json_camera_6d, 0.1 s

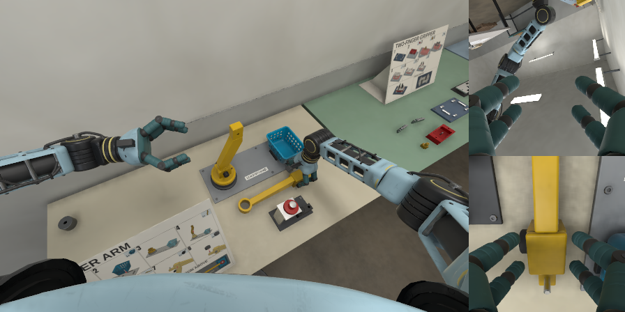R 258 76 795, 0 54 84, -46 -75 48, 54, tips 18 -36 131, 19 34 131, -19 34 131, -19 -34 131. L -122 -30 461, 99 -11 7, -12 -98 18, 58, tips 19 37 130, 19 -37 131, -19 -37 131, -19 37 131. Base. Head 3 57. Camera 764, 0 -54 -84
{"right": {"position": [0.258, 0.076, 0.795], "rotation": [-0.888, 0.384, -0.253, -0.460, -0.746, 0.481], "gripper": 0.054, "thumb": [0.018, -0.036, 0.131], "index": [0.019, 0.034, 0.131], "middle": [-0.019, 0.034, 0.131], "ring": [-0.019, -0.034, 0.131]}, "left": {"position": [-0.122, -0.030, 0.461], "rotation": [-0.047, 0.183, 0.982, -0.117, -0.977, 0.177], "gripper": 0.058, "thumb": [0.019, 0.037, 0.130], "index": [0.019, -0.037, 0.131], "middle": [-0.019, -0.037, 0.131], "ring": [-0.019, 0.037, 0.131]}, "base": [0.000, 0.000, 0.000], "head": [0.053, 0.994]}

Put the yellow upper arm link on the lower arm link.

{"right": {"position": [0.259, 0.080, 0.800], "rotation": [-0.888, 0.385, -0.251, -0.460, -0.748, 0.479], "gripper": 0.060, "thumb": [0.018, -0.038, 0.131], "index": [0.019, 0.038, 0.131], "middle": [-0.019, 0.038, 0.131], "ring": [-0.019, -0.038, 0.131]}, "left": {"position": [-0.122, -0.030, 0.461], "rotation": [-0.047, 0.183, 0.982, -0.116, -0.977, 0.177], "gripper": 0.058, "thumb": [0.019, 0.037, 0.130], "index": [0.019, -0.037, 0.131], "middle": [-0.019, -0.038, 0.131], "ring": [-0.019, 0.038, 0.131]}, "base": [0.000, 0.000, 0.000], "head": [0.054, 0.994]}
